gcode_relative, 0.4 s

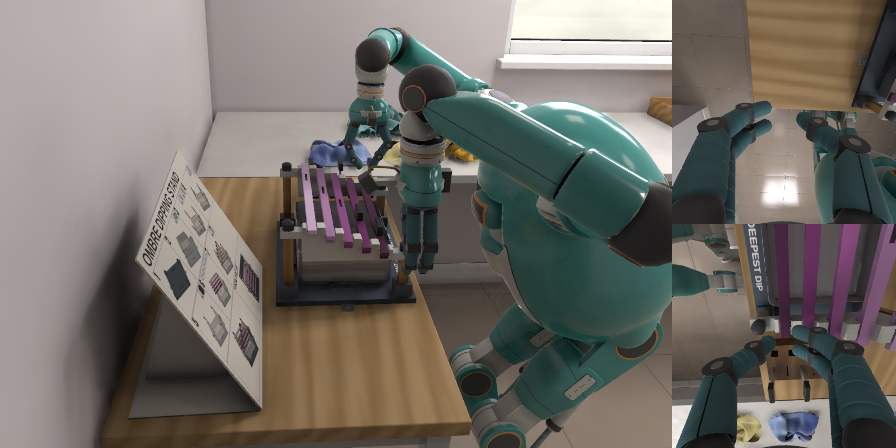R 388 -176 174, 1 1 -100, 100 1 1, 18, tips 0 -18 146, 12 17 147, -12 17 147. L 388 367 229, 0 0 -100, 1 -100 0, 27, tips 0 23 146, 12 -22 147, -12 -21 146. Base. Camera 562 1111 648, -8 -89 -44, -100 7 3

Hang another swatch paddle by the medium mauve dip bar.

T1 G91 G1 X-17.4 Y-91.4 Z-9.0 A-0.3 B0.3 C0.0 S17.3
T2 G91 G1 X0.0 Y0.0 Z0.0 A0.0 B0.0 C0.0 S27.2
